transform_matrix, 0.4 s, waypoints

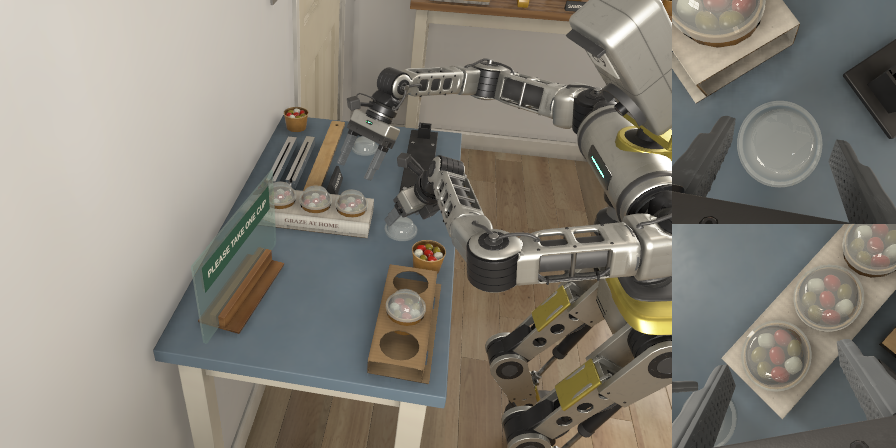R 567 -218 134, 39 38 -84, 71 -71 0, 78. L 453 -147 53, 31 -44 -84, -82 -57 0, 72. Base. Camera 599 1027 909, 1 -80 -60, -100 -2 2
right matrix: 0.593 0.707 0.386 0.567 0.593 -0.708 0.384 -0.218 0.544 0.001 -0.839 0.134; gripper: 0.078
left matrix: 0.478 -0.821 0.311 0.453 -0.691 -0.571 -0.444 -0.147 0.542 -0.002 -0.841 0.053; gripper: 0.072
base: 0.000 0.000 0.000

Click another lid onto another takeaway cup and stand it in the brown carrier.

right matrix: 0.593 0.707 0.386 0.567 0.593 -0.707 0.384 -0.218 0.545 0.001 -0.839 0.135
left matrix: 0.478 -0.821 0.312 0.457 -0.690 -0.571 -0.445 -0.154 0.543 -0.002 -0.840 0.025
